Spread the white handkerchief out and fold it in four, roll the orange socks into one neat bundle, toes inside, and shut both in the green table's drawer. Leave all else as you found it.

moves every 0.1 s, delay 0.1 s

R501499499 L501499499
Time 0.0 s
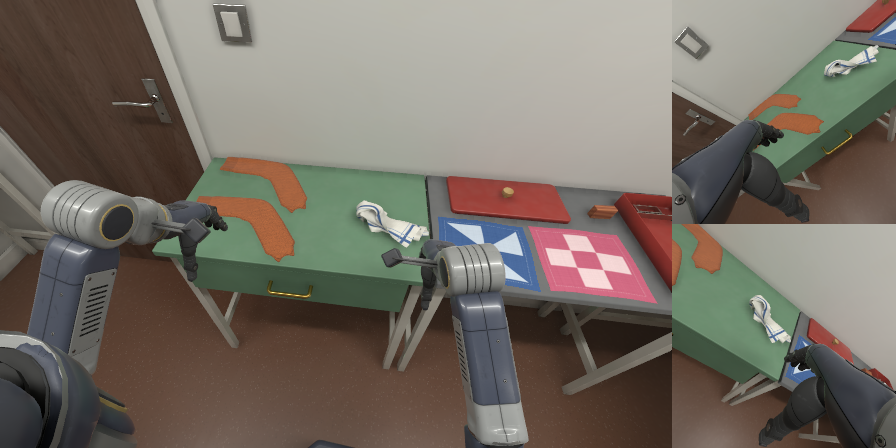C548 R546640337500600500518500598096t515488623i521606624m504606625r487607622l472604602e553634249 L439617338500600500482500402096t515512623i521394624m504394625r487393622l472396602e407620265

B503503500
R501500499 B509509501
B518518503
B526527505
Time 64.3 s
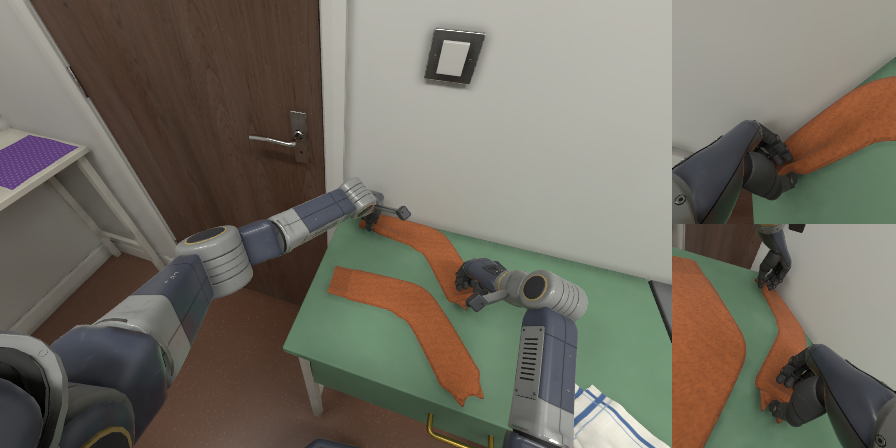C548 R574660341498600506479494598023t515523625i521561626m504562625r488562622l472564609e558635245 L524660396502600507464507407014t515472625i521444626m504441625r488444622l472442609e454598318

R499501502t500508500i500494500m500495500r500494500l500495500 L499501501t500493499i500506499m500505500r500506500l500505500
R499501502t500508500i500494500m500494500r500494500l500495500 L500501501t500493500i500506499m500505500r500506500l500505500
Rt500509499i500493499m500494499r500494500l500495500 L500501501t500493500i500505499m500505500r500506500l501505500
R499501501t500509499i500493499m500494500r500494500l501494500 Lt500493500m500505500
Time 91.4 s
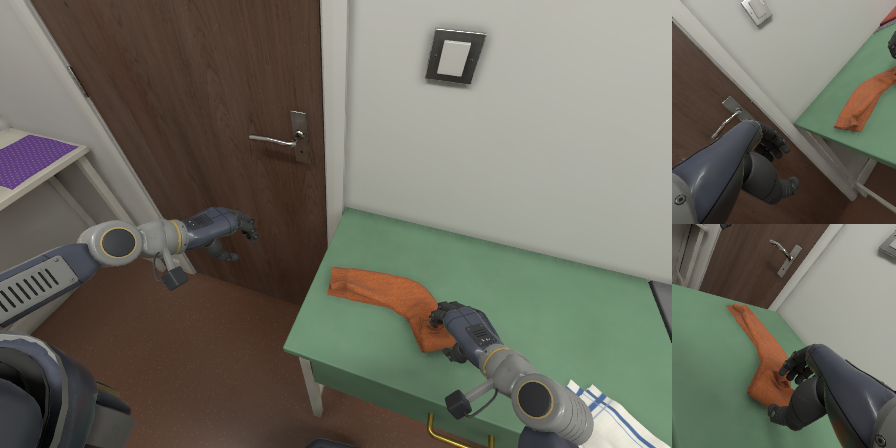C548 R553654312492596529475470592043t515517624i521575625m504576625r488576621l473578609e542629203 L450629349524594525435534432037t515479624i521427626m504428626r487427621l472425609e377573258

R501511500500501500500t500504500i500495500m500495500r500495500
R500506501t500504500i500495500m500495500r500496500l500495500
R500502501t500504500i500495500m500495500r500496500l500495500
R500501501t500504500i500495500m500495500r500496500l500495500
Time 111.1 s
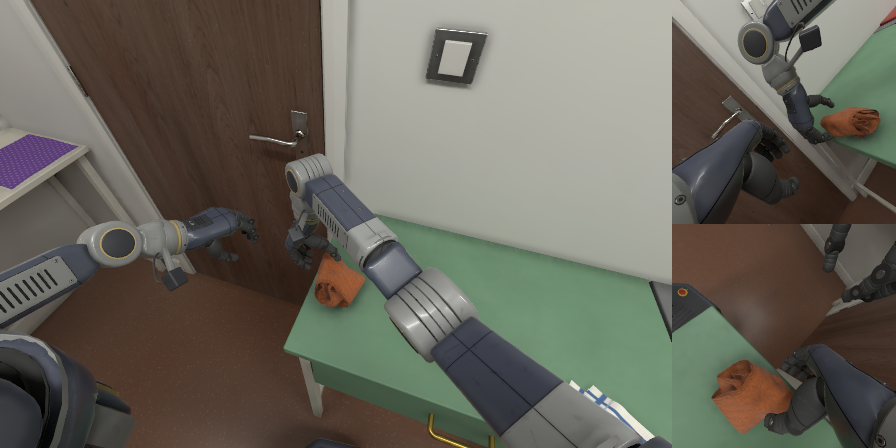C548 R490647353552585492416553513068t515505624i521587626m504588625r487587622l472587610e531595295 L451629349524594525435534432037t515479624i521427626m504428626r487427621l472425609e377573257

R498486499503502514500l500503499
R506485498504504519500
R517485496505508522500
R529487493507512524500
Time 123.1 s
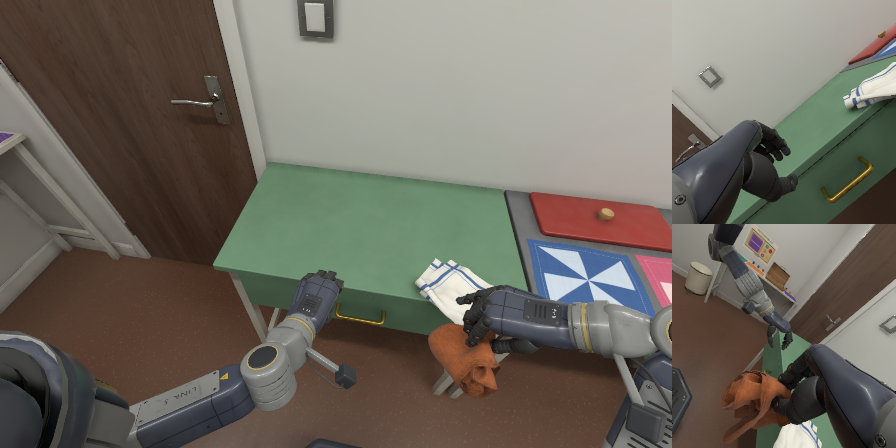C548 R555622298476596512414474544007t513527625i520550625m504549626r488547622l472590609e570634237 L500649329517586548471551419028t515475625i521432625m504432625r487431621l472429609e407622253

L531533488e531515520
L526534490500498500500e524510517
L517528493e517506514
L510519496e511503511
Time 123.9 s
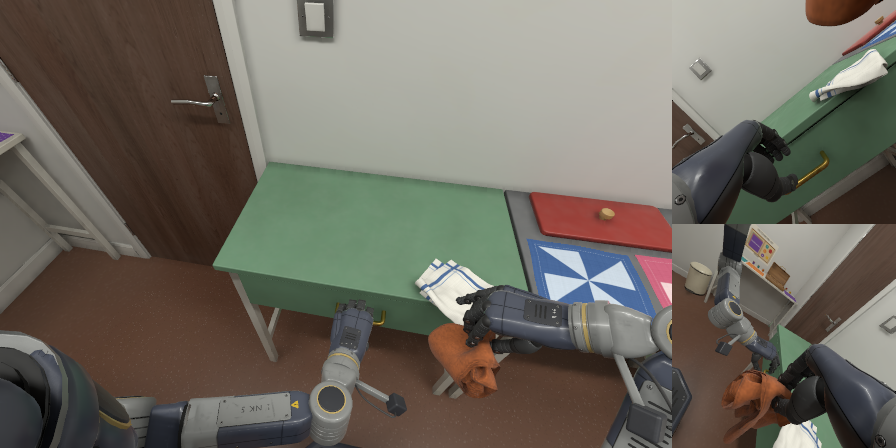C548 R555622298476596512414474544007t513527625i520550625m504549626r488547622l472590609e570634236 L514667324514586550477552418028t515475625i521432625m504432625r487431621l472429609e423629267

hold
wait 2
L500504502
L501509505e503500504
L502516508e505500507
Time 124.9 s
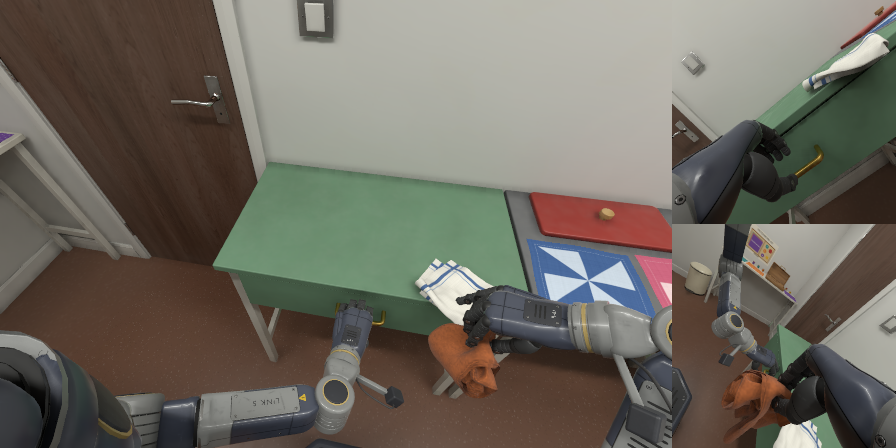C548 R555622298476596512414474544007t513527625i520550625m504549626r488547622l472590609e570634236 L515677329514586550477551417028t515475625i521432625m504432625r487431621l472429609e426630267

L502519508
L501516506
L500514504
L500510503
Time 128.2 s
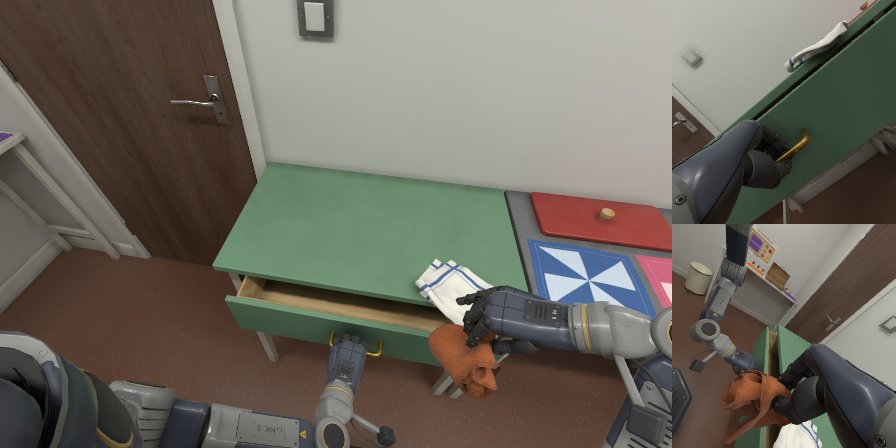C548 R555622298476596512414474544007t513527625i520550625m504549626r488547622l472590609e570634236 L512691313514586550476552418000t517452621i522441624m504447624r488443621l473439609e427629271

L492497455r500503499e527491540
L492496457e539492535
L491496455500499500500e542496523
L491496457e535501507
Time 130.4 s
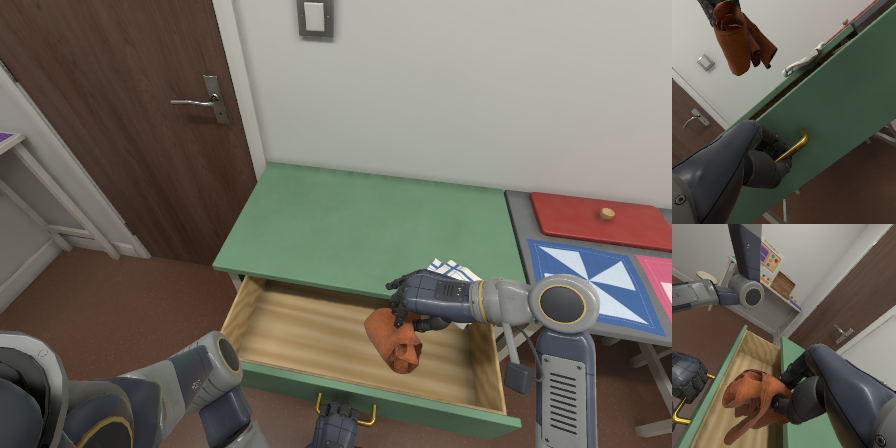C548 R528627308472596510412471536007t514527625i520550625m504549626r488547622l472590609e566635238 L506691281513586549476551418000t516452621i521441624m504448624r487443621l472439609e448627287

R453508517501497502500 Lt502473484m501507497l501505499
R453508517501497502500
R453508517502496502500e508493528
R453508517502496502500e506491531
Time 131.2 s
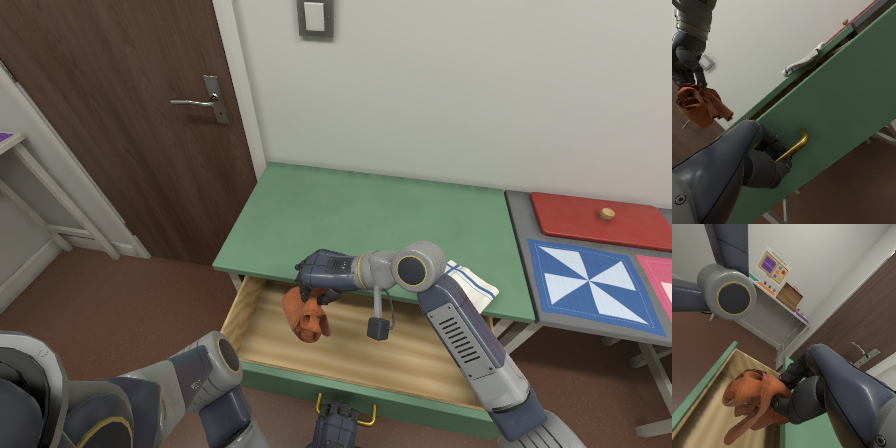C548 R484636324466594508410465525007t514528625i520550626m504549626r488547622l472590609e569628262 L506691281513586549476551418000t516452621i521441624m504448625r487443621l472439609e448627287

R459514515502498503500
R465520512502498504500
R472527508502499504500
R478534505501499505500
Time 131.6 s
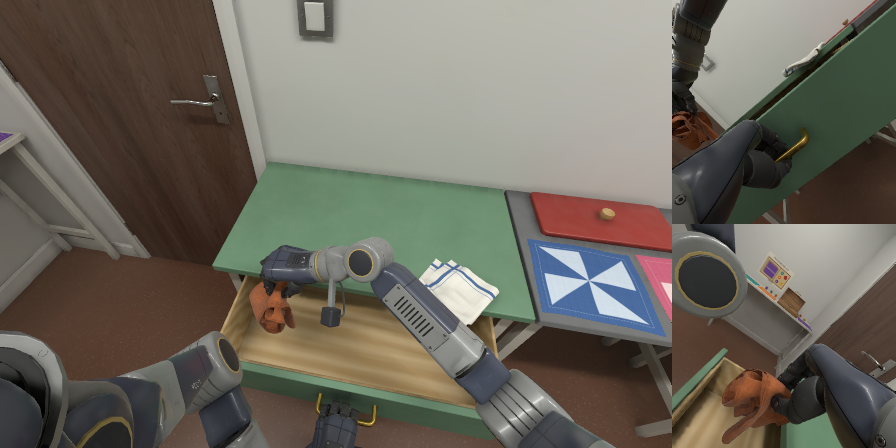C548 R466643331463592508410462520007t514528625i520550626m504549626r488547622l472590609e563624272 L506691281513586549476551418000t516452621i521442624m504448625r487443621l472439609e448627286

R482539503501500506500 Lt501474485l502505499
R484540503502500506500
R486539502502500505500
R490538502501500504500
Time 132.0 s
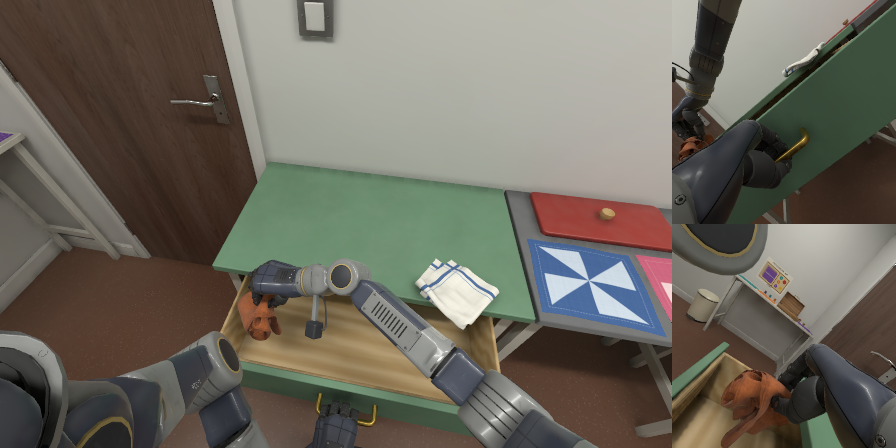C548 R457659333456589509413455518007t514528625i520551626m504549626r488547622l472590609e557625271 L506691281513586549476551418000t516452621i521442624m504448625r487443621l473439609e448627287

R496536500501500503500
R502533499
R507530497501500501500
R512527496501500501500
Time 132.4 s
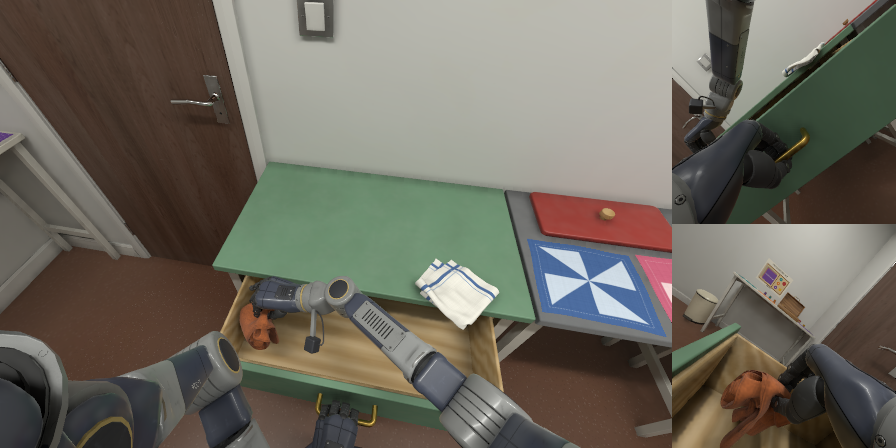C548 R454675333452587509415451518007t514528625i520551626m504549626r488547622l472590609e550626270 L506691281513586549476551418000t516452621i521442624m504448625r487443621l473439609e448627286

R516524495
R520521495
R523518495
R523517494
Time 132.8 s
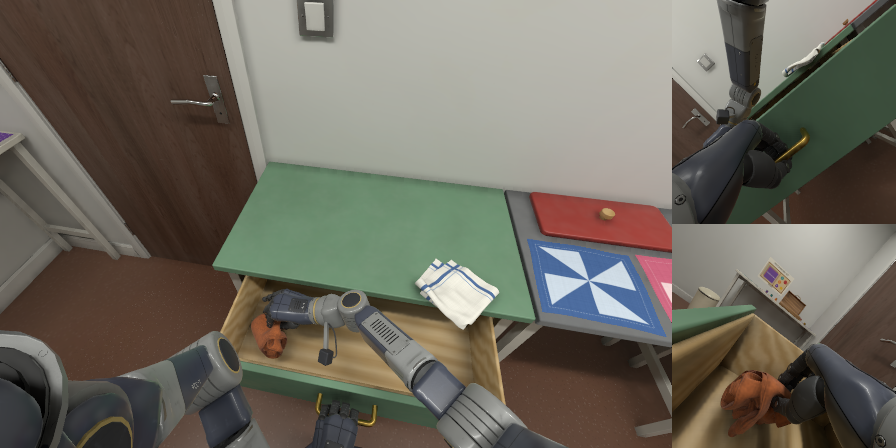C548 R461686332451587510415450517007t514528625i520551626m504549626r488547622l472590609e550627267 L506691281513586549476551418000t516452621i521442624m504448625r487443621l473439609e448627287

R521516495
R519514495500500499500
R518512495
R516511496500500499500 Lt500474485m500506497r501502500l500505498
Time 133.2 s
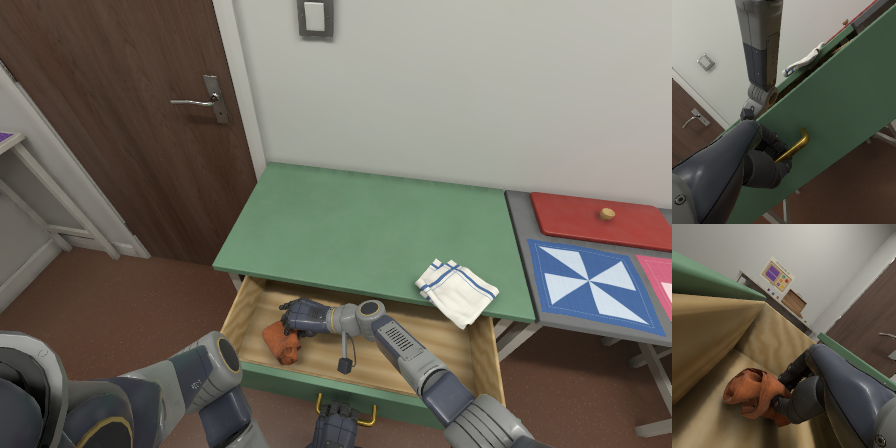C548 R471694330451587510415450518007t514528625i520551626m504549626r488547622l472590609e552629264 L506691281513586549476551418000t516452621i521442624m504448625r487443621l473439609e448627287

R515510496499500498500e506500501
R514510496e506500501
R512508497500500499500e504500500
R508505497500500499500
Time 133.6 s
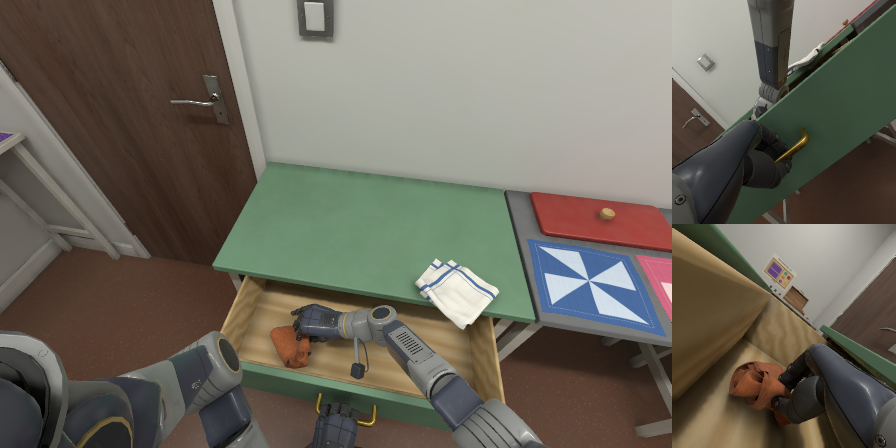C548 R478699329453588510414452518007t514528625i520551626m504549626r488547622l472590609e555629263 L506691281513586549476551418000t516452621i521442624m504448625r488444621l472440609e448627287

R504503498
hold
R500500499
R500499499
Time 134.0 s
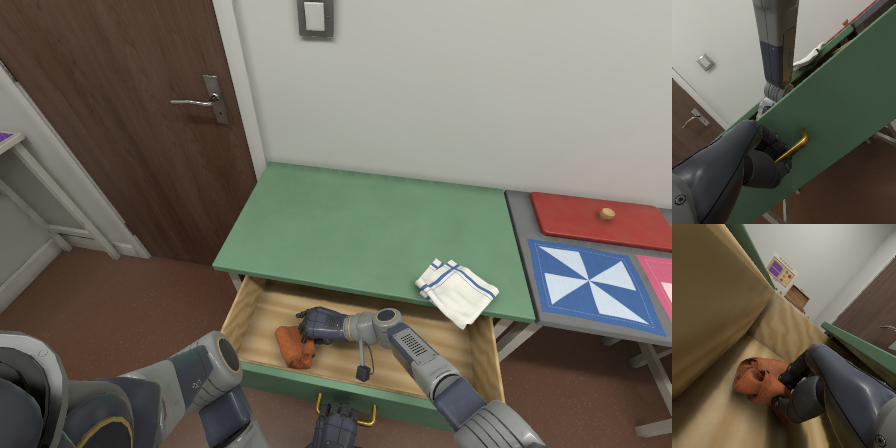C548 R480701329454588509414453518007t514528625i520551626m504549626r488547622l472590609e555630263 L506691281514586549476551418000t516452621i521442624m504448625r488444621l472440609e448627287

hold
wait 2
Re494501498
hold
R500500498t501512497i500498499m500503499r499508501e495501498
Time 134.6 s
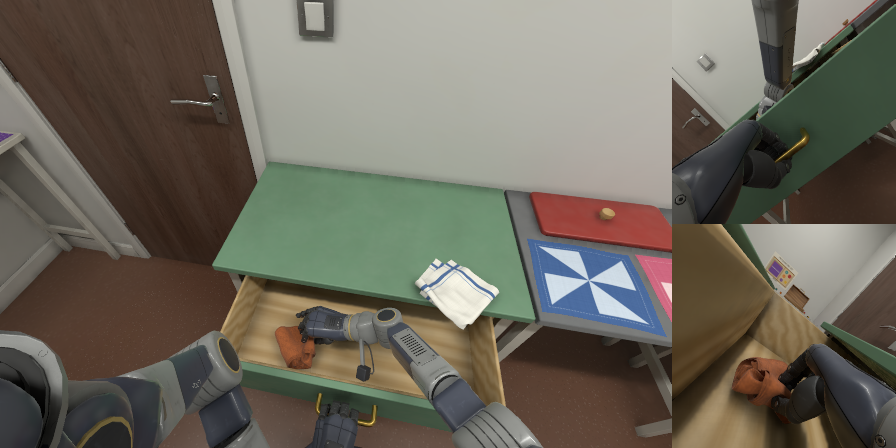C548 R480701329454588509414453518007t514528625i520551626m504549626r488547622l472590609e555630262 L506691281514586549476551418000t516452621i521442624m504448625r488444621l472440609e448627287

R501499499t501492500i501521502m500519501r497527503l500501500e496500498
R502499499t501478500i501532501m500537500r499536501l500502499
R503499498t500473499i500532499m501532499r500535499
R505499498t500480499i499523497m501519498r500520498 Lr500503499l502505499
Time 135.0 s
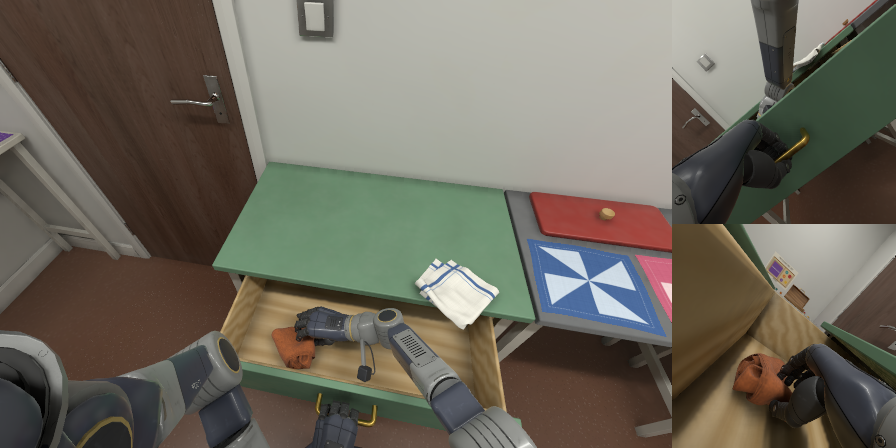C548 R481701328454588509414453518043t515516625i521574628m504575627r486576624l472590609e553630261 L506691281514586549476551418000t516452621i521442624m504448625r488444621l472440609e448627287

R505499498t500492499i500512498m500510498r501508498
R505499498r501503499
R505498498
R505494498m500501500
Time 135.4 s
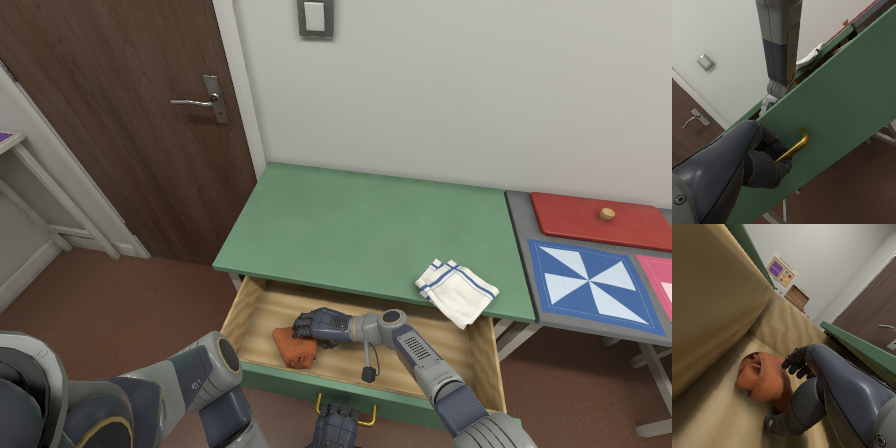C548 R483701328454588510414453518072t515503624i521590625m504590625r487590622l473589609e554631260 L506691281514586549476551418000t516452621i521442624m504448625r488444621l473439609e448627287

R507489498
R508484497
R509480497500500499500
R509472497500500497500
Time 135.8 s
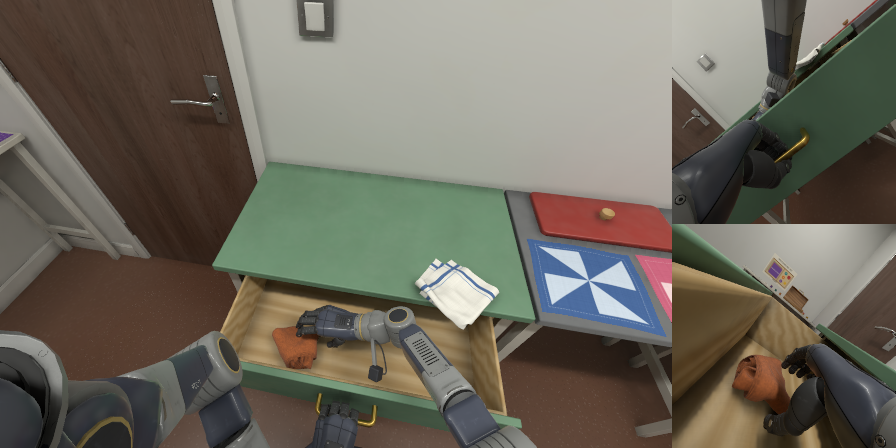C548 R487695327454588510414453518073t515503624i521591625m504590625r487591622l473589609e557632256 L506691281514586549476551418000t516452621i521442624m504448625r488444621l473440609e448627287

R509465497499500495500
R508458497498500493500
R507453498498501491500
R508451497498501491500
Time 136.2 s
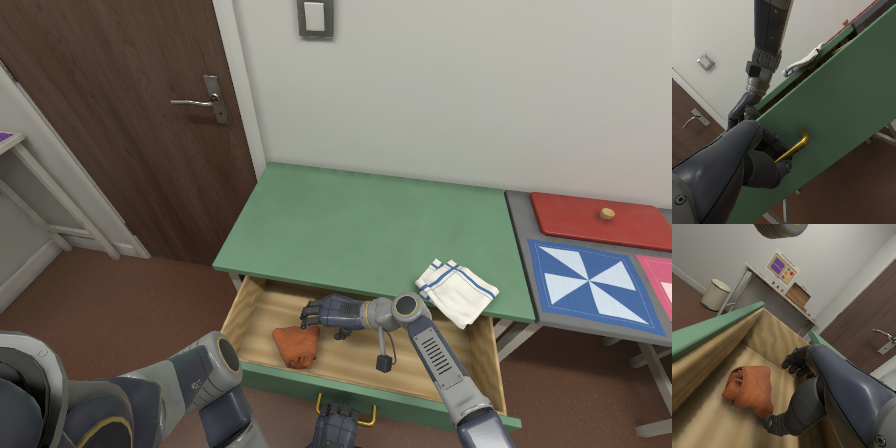C548 R491679327462592509410461519072t515503624i521591625m504590625r487591622l473589609e559634249 L506691281513586549476551418000t516452621i521442624m504448625r488444621l473440609e448627287

R510452496498502492500
R516458495499507495500
R523465493500512499500
R532473491502518503500
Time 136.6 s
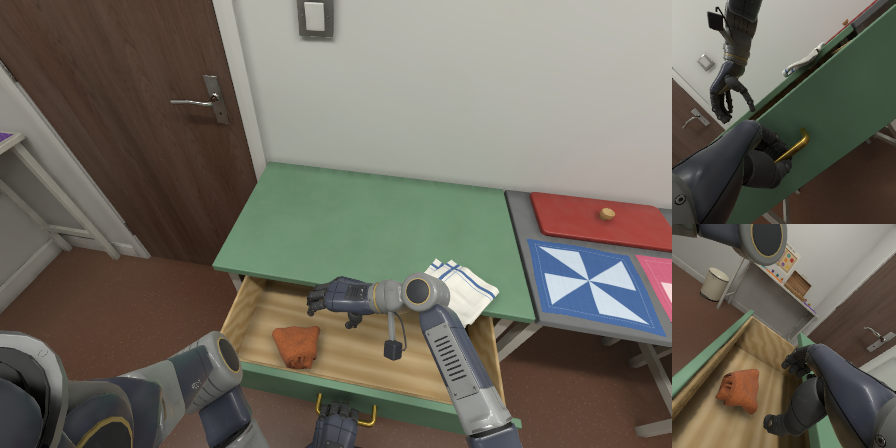C548 R498660325471595510409470527072t515503624i521591625m504590625r487591622l473589609e560634246 L506691281514586549476551418000t516452621i521442624m504448625r488444621l473440609e448627287

R538479490504522505500
R540481489504524507500
R541483489504525507500
R542487489506525507500 Lt500475486l500505498
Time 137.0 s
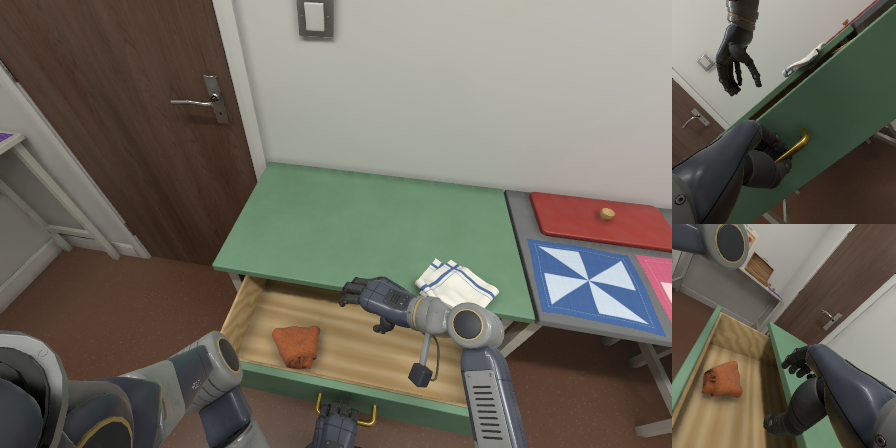C548 R515650322469592525426460554072t515503624i521591625m504590625r487591622l473589609e553636227 L506691281513586549476551418000t516452621i521442624m504448625r488444621l473440609e448627287

R542491488507523507500
R543498487508522506500
R545506487509521505500
R545511487511520504500
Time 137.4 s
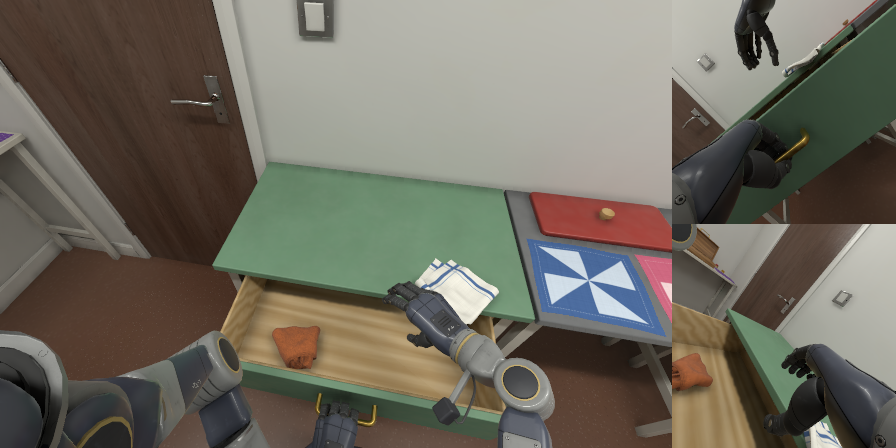C548 R534647318472585545453447571072t515503624i521591625m504590625r487591622l473589609e540631208 L506691282514586549476551418000t516452622i521442624m504449625r488444621l472440608e448627287

R545513486511520504500
R545513486511520504500e485488485
R545513487511520503500e496491486
R540515489510518503500e502495490
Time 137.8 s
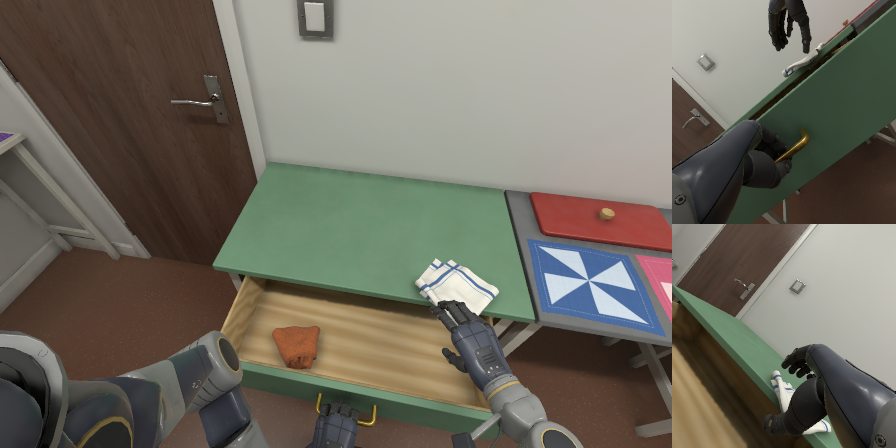C548 R555653313484574566479433571072t515503624i521591625m504590625r487591622l473589609e530624200 L506691282514586549476551418000t516452622i521442624m504449625r488444621l472440608e448627287

R533517491508515503500e503499496
R522518496505511502500e501503504
R511518502503506501500e500505509
R503514504
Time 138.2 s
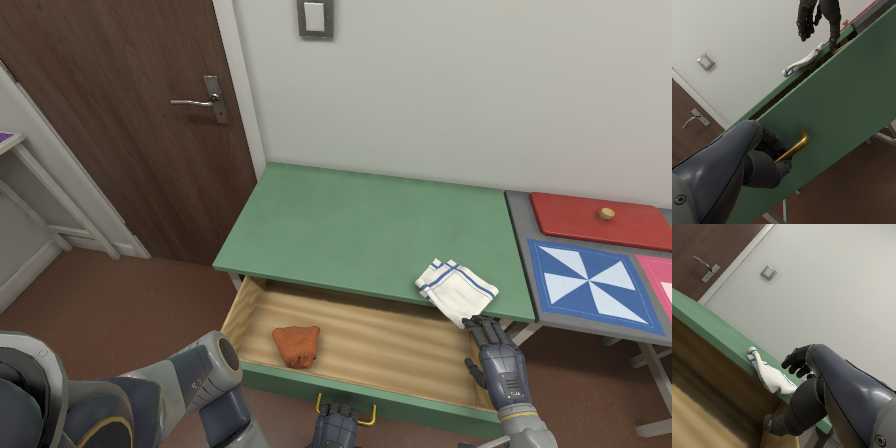C548 R569660311495566575496425566072t515503624i521591625m504590625r487591622l473589609e531623198 L506691282514586549476551418000t516452622i521442624m504449625r488444621l472440608e448627287

R500509502
R499504500
Li499516494m501505498l502505499
hold
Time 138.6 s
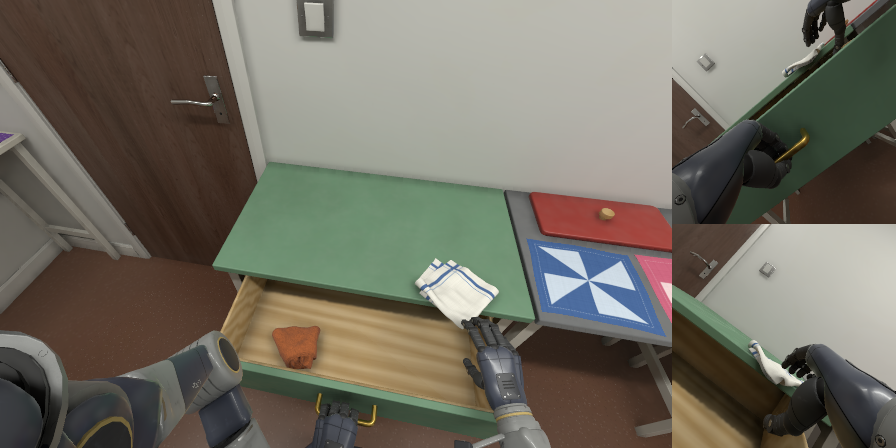C548 R569664312495566575496425566072t515503624i521591625m504590625r487591622l473589609e531625201 L506691282514586549476551418000t516452622i521442625m504448625r488444621l472440608e448627287

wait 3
R498499499
hold
hold
R499499500
hold
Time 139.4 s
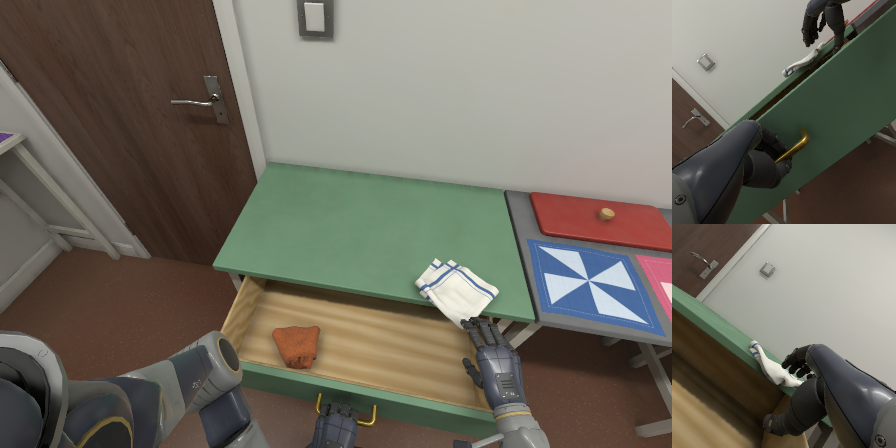C548 R569664312495566575496425566072t515503624i521591625m504590625r487591622l473589609e531625200 L506691282514586549476551418000t516452622i521442625m505449625r488444621l473440609e448627287

Rt500505500i500496500m500497500r500498500l500499500
R499499502t500507500i500494500m500495500r500496500l500497500
R499499507m500495500l499498500
R498499514t500506500i500494500m500495500r500496500l499501499
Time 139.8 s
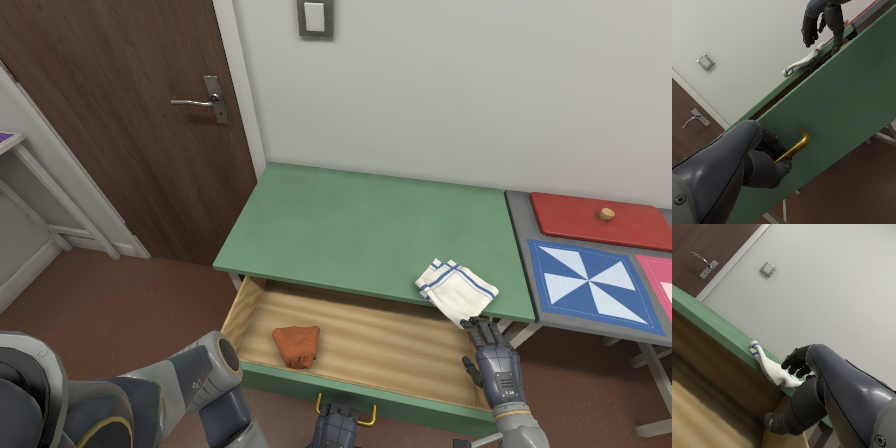C548 R569664313495566575496425566066t515507624i521587625m504588625r487589622l474585610e531625201 L506691282514586549476551418000t516452622i521442625m505449625r488444621l473440609e448627287

R498499520t500505500i500494500m500495500r500496500l499503498
R498499522t500505500m500495500r500496500l499503498
R498499520t500505500i500495500m500495500r500495500l499508498
R498499514i500495500m500495500r500495500
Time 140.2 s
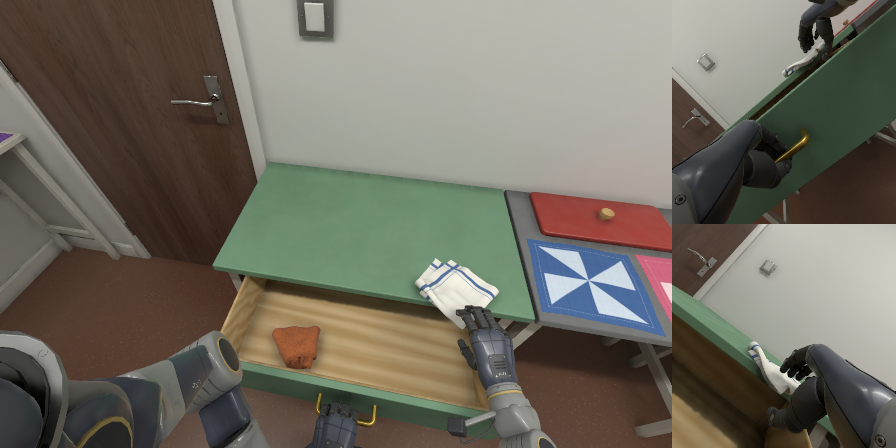C548 R568664322495566575496425566053t515513624i521580625m504582625r488584622l473583611e535628205 L506691282514586549476551418000t516452622i521442625m505449625r488444621l473440609e448627287

R499498508t500504500i500495500m500495500r500495500
R499498504t500503500i500495500m500495500r500495500
R499498501t500504500i500495500m500495500r500495500
R500498500i500495500m500495500r500494500
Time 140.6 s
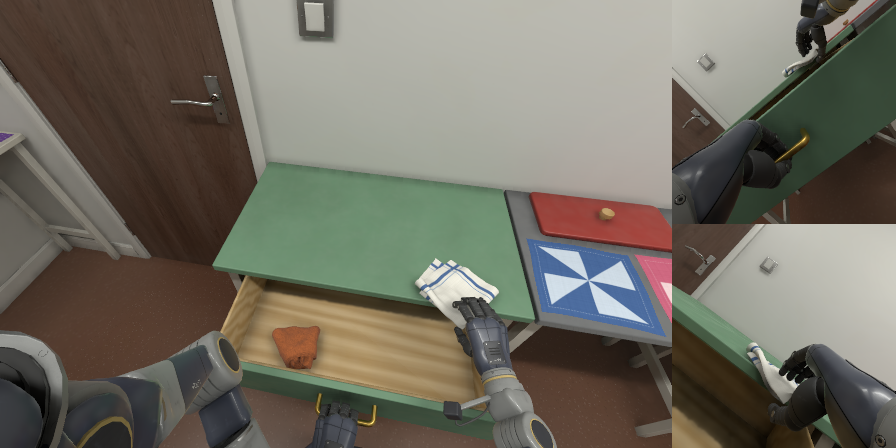C548 R568664326495566575496425566043t516518624i521575625m504576625r488578622l472590609e537630207 L506691281514586549476551418000t516452622i521442625m505449625r488444621l473440609e448627287

R500498501t499503500i500496500m500495500r500494500
R499498501t499503500i500496500m500495500r500494500
R499498501i500496500m500495500r500494500
R499498501t500503500i500496500m500495500r500494500
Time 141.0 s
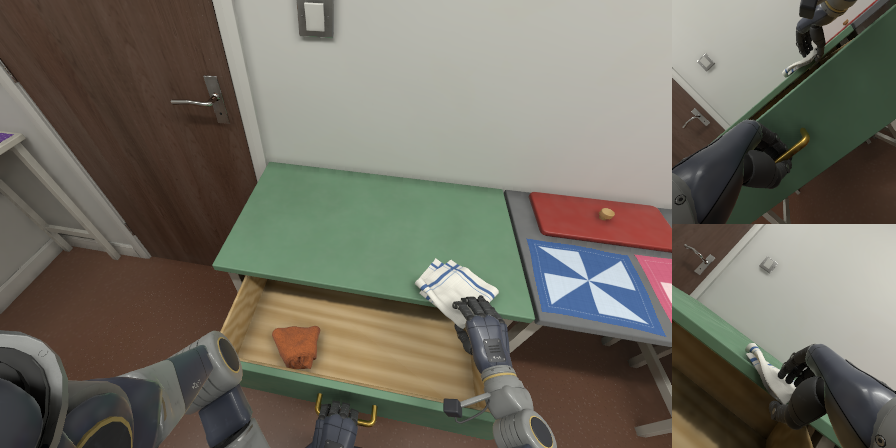C548 R568663327495566575496425566033t515521624i521569625m504569625r488571622l472590609e537630208 L506691281514586549476551418000t516452622i521442625m505449625r488444621l473440609e448627287

R499498501t500503500i500495500m500495500r500494500
R499498501t500503500i500495500m500495500r500494500
R499498501t500503500i500495500m500495500r500494500
R499498501t500503500i500495500m500495500r500494500
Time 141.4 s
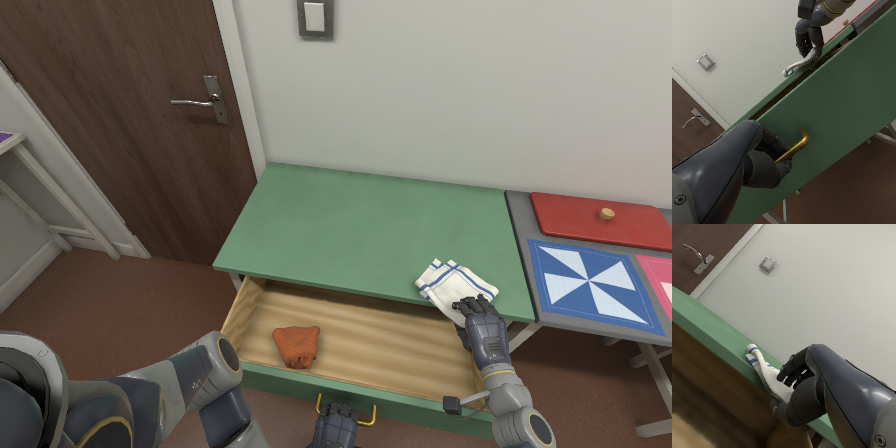C548 R568663328495566575496425566024t515524624i521564625m504563625r488564622l472590609e538630208 L506691281514586549476551418000t516452622i521442625m505449625r488444621l473440609e448627287

R500498501t500503500i500495500m500495500r500494499
R500498501t500504500i500495500m500495500r500494499
R500498501t500504500i500495500m500495500r500494500 Lt501475486r500502499l501505499
R499498501t500504500i500495500m500495500
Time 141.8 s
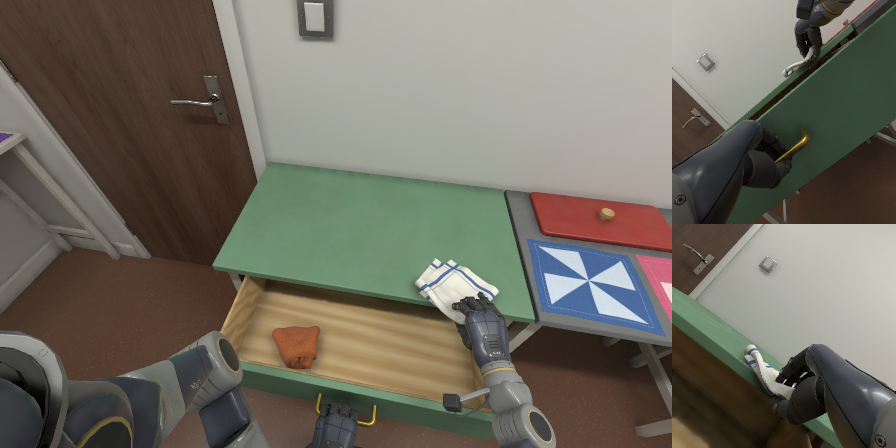C548 R568663329495566575496425566015t515528624i521558625m504557625r488556621l472590609e538630209 L506691281514586549476551418000t516452622i521442625m505449625r488444621l473440609e448627287

R499498501t500504500i500495500m500495500r500495500
R499499501t500504500i500494500m500495500r500494500
R499499501t500504500i500494499m500495500
Rt500504500i500494499m500495500
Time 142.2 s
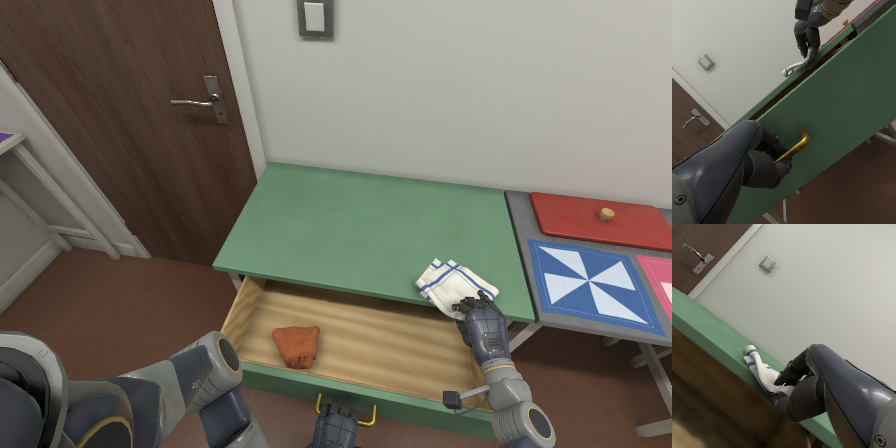C548 R568662330495566575496425566005t515532624i521552626m504552626r488550622l472590609e539631209 L506691281514586549476551418000t516452622i521442625m505449625r488444621l472440609e448627287

R499498499t500505500
R499496500t500506500
R499493501t500503499m500498499
R499488501t500510497i499495498m500496498
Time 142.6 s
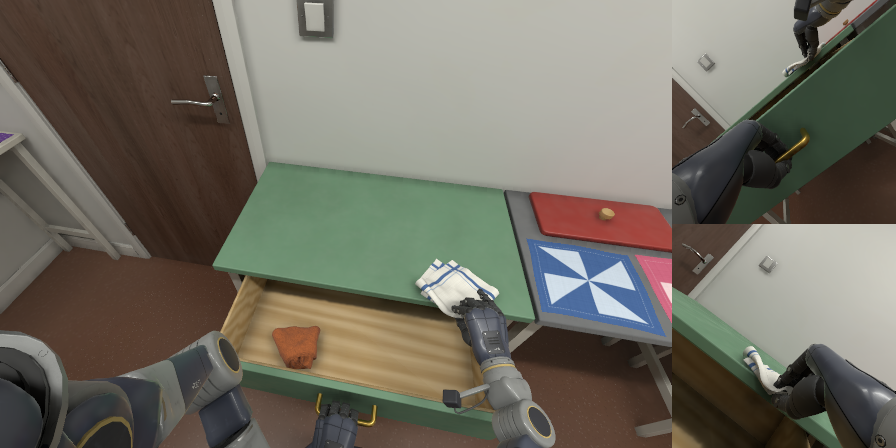C548 R568661330495566575496425566001t515532625i522548625m504549627r488547622l472590609e539631209 L506691282513586549476551418000t516452622i521442625m505449625r488444621l472440609e448627287

R499485502t501517495i499492497m501494497
R499483503t502522493i498490496m501493497l500499500
R499483503
R499487501m500493496
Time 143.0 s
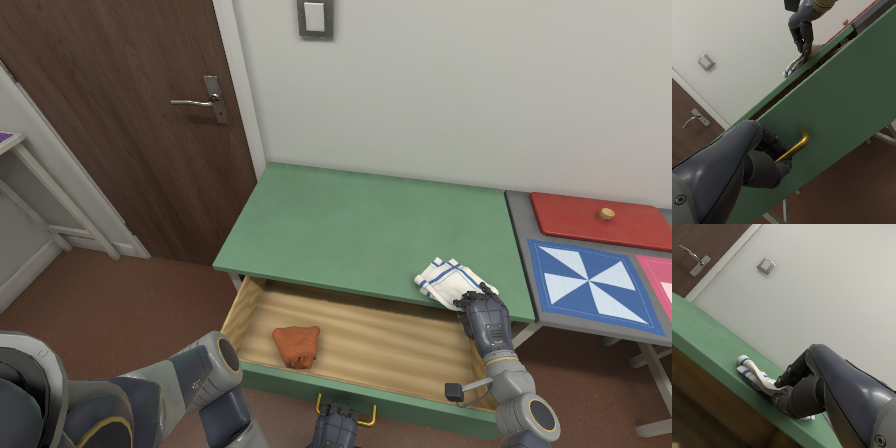C548 R568656332495566575496425566000t515533625i522547625m504548627r488547622l472590609e540631209 L506691281513586549476551418000t516452622i521442625m505449625r488444621l472440609e448627287

R499491500l500499500
R499495500l500498501
hold
hold
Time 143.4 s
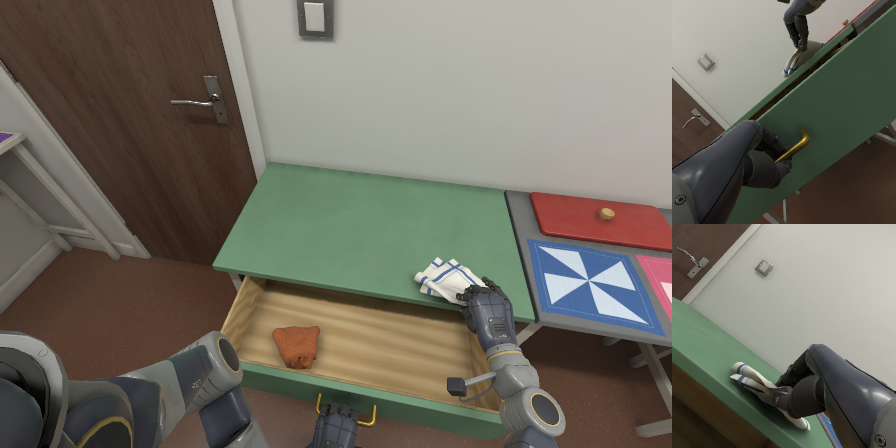C548 R568652333495566575496425566000t515533625i520548625m503548626r488547622l472588609e540631209 L506691281513586549476551418000t516452622i521442625m505449625r488444621l472440609e448627287

Rl501501500
Rl501502499
R499494500
R499487501498498499500
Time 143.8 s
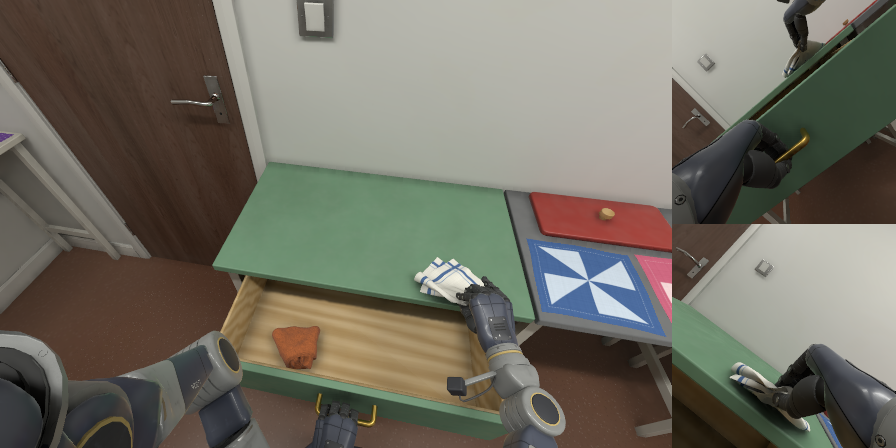C548 R568652333495566575496425566000t515533625i520548625m503548626r488547622l473587610e540631209 L506691281513586549476551418000t516452622i521442625m505449625r488444621l472440609e448627287

R500477503495496499500
R501468504493496499500
R500463505492495499500
R499462505492494499500
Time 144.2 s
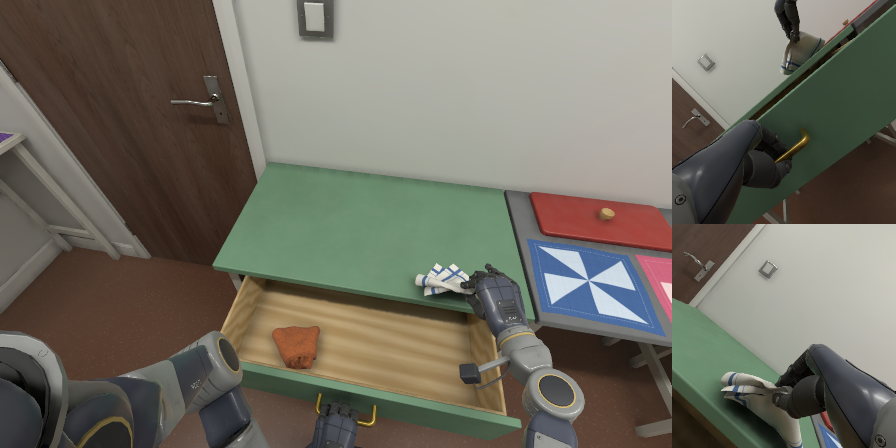C548 R568641334492572569491430571000t515533625i520548625m503548626r488547622l473587610e543632211 L506691281513586549476551418000t516452622i521442625m505449625r488444621l472440609e448627287

R492466503492492499500
R482472499493488499500
R469480495494484498500
R459487492495480498500 Lt502476487r500502500l501506498
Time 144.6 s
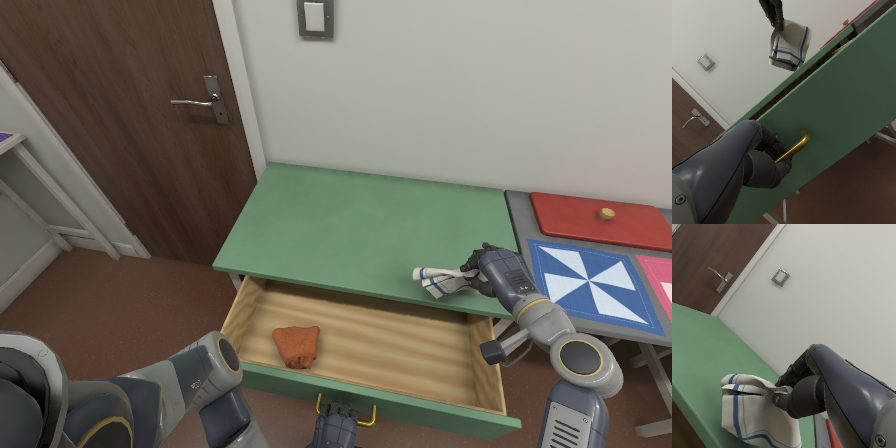C548 R562628335484579559478439576000t515533625i520548625m503548626r488547622l473587610e548635221 L506691281513586549476551418000t516452622i521442625m505449625r488444621l472440609e448627287

R452490490496478499500
R451491489497478499500
R451495489498477499500
R451499489498476499500
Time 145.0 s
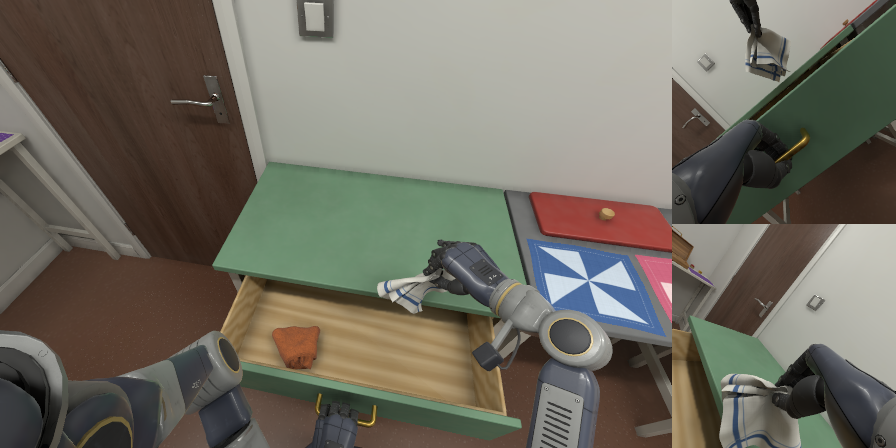C548 R541624330469583546453444568000t515533625i520548625m503548626r488547622l473587610e552636227 L506691281513586549476551418000t516453622i521442625m505449625r487445622l472440609e448627287

R450503489499475499500
R451507489499475499500
R451509489499475500500
R451510489500476500500 Lt501475487r500503499
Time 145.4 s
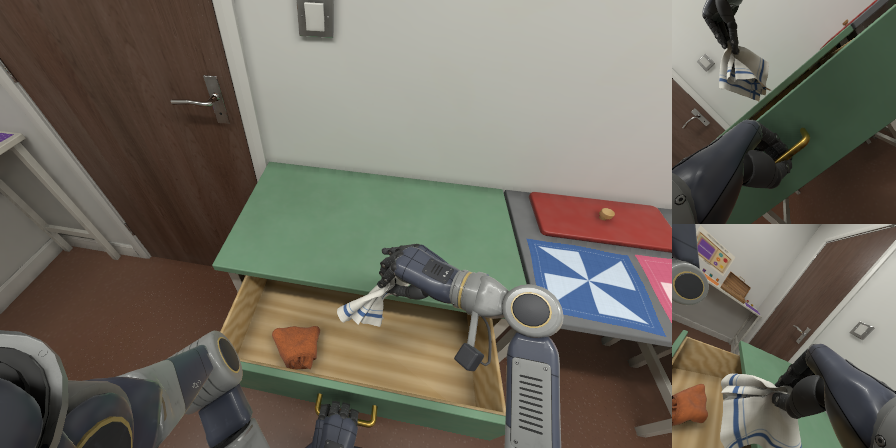C548 R519627325456585530430447547000t515533625i520548625m503547626r488547622l473587610e554636234 L506691281513586549476551418000t516453622i521442625m505449625r487445622l472440608e448627287

R452512491500479500500
R453515495500482500500
R454520499500487500500
R456524503500493501500
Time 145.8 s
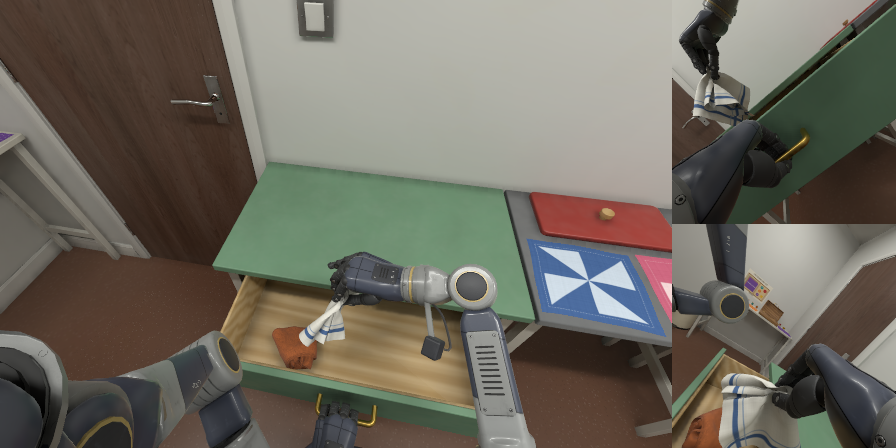C548 R498633322449585515419447524000t515534625i520548625m503547626r488547622l473587610e556635242 L506691281514586549476551418000t516453622i521442625m505449625r487445621l472440608e448627287

R457526506501496501500
R458527506501497501500
R463528506
R469529505501499501500
